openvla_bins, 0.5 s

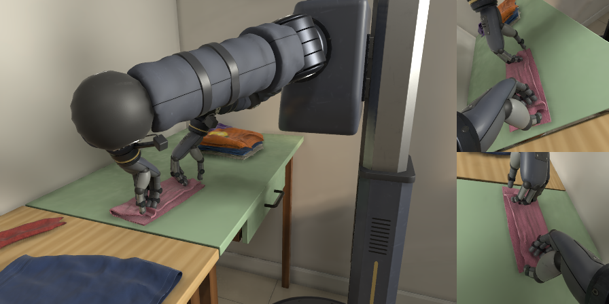R -106 78 969, 23 91 35, -94 30 -16, 29, tips 16 25 124, 21 71 125, 4 68 125, -12 68 121, -27 70 109. L -199 133 811, -2 99 13, -31 11 -94, 27, tips 15 -26 124, 21 -67 125, 4 -67 125, -12 -68 121, -28 -70 109. Base. Camera 1201, -4 -95 -31

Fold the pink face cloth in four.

156 125 135 126 128 127 70 127 129 128 128 127 128 128 128 128 128 128 128 128 128 128 126 137 100 127 128 128 71 128 128 128 128 128 128 128 128 128 128 128 128 128 128 128 128 128 128
